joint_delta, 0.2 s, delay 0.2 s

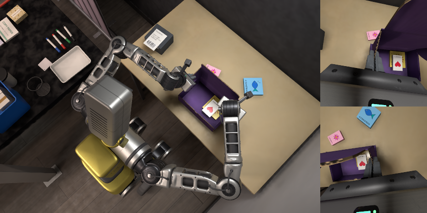R joints 113 58 -87 102 -89 93 41, 486 -281 186, 37 0 -93, 4 -100 2, 2. L joints 104 10 -82 99 -114 92 78, 484 -47 174, 64 -8 -77, -15 -99 -2, 2. Torso joints 241. Base. Camera 95 -302 1264, 16 23 -96, 69 -72 -6

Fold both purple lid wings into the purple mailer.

R487580497692373434707498 L496455431589363563723498
